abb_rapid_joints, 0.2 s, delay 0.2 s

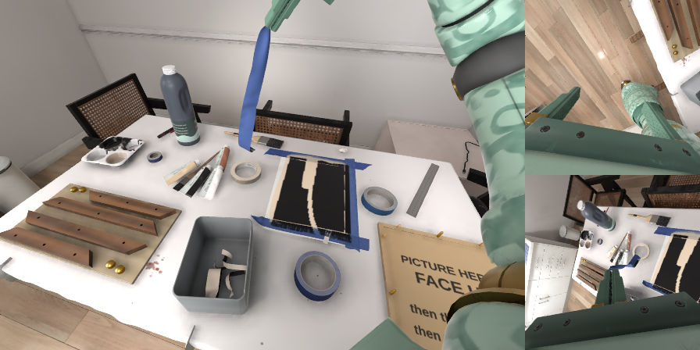R joints 115 52 -56 93 130 -118 100, 575 -274 1209, 55 30 -78, -16 -88 -45, 1. L joints 20 136 -6 110 163 -94 38, 386 432 1091, 0 0 -100, 0 -100 0, 110. Torso joints 233. Base. Head -29 44. Camera 185 -39 1271, 63 -35 -69, -48 -88 0
T_ROB_R: MoveAbsJ [115.0,51.9,-56.0,92.9,130.2,-117.7,100.1], vmax, fine, tool0;
T_ROB_R: g_MoveTo 1.5;
T_ROB_L: MoveAbsJ [20.0,135.8,-5.9,110.1,162.8,-94.4,38.4], vmax, fine, tool0;
T_ROB_L: g_MoveTo 110.0;
Set_torso [233.0];
Set_base [0.0,0.0,0.0];
Set_head [-28.6,43.8];

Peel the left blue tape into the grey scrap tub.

T_ROB_R: MoveAbsJ [119.2,50.6,-56.0,102.0,140.4,-114.5,107.1], vmax, fine, tool0;
T_ROB_R: g_MoveTo 0.0;
Set_base [-0.1,0.1,0.0];
